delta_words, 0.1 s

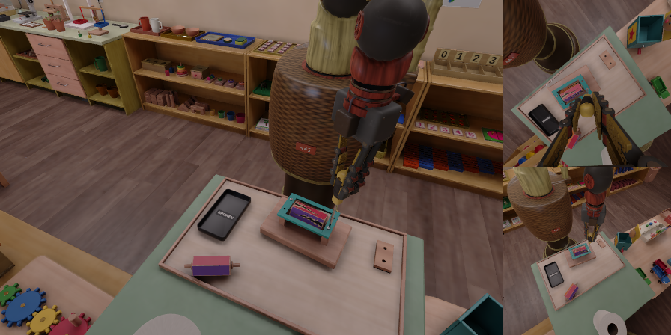R 177 374 394, 0 100 1, 49 1 -87, 24. Camera 1312, 0 65 76, 100 0 0

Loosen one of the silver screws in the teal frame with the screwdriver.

R right 1 near 1 cw 31 close 9
